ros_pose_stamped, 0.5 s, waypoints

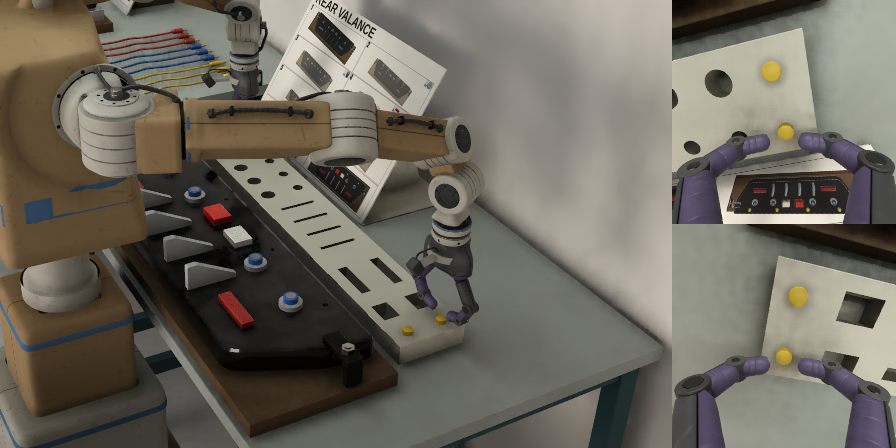R 510 -361 26, 0 1 -100, -17 99 1, 26, tips 0 -22 130, 0 21 131. L 510 357 27, 0 0 -100, 17 98 0, 26, tips 0 22 130, 0 -21 130. Base. Camera -352 -1444 1031, 44 73 -52, 87 -50 4
right_pose: {position: {x: 0.5096, y: -0.3609, z: 0.0258}, orientation: {x: 0.085, y: -0.996, z: -0.004, w: 0.002}}
right_gripper: {position: 0.0259}
right_thumb: {thumb_x: 0.0000, thumb_y: -0.0216, thumb_z: 0.1303}
right_index: {index_x: 0.0000, index_y: 0.0209, index_z: 0.1307}
left_pose: {position: {x: 0.5099, y: 0.3572, z: 0.0265}, orientation: {x: -0.087, y: -0.996, z: 0.001, w: 0.001}}
left_gripper: {position: 0.0260}
left_thumb: {thumb_x: 0.0000, thumb_y: 0.0217, thumb_z: 0.1297}
left_index: {index_x: 0.0000, index_y: -0.0209, index_z: 0.1304}
base: {forward: 0.0000, left: 0.0000, turn_left: 0.000}

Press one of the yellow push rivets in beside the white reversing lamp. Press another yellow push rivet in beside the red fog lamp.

right_pose: {position: {x: 0.5114, y: -0.3615, z: 0.0240}, orientation: {x: 0.085, y: -0.996, z: -0.002, w: 0.000}}
right_thumb: {thumb_x: 0.0000, thumb_y: -0.0218, thumb_z: 0.1304}
right_index: {index_x: 0.0000, index_y: 0.0212, index_z: 0.1309}
left_pose: {position: {x: 0.5105, y: 0.3572, z: 0.0247}, orientation: {x: -0.087, y: -0.996, z: -0.001, w: 0.000}}
left_thumb: {thumb_x: 0.0000, thumb_y: 0.0219, thumb_z: 0.1297}
left_index: {index_x: 0.0000, index_y: -0.0212, index_z: 0.1305}
base: {forward: 0.0000, left: -0.0002, turn_left: 0.000}
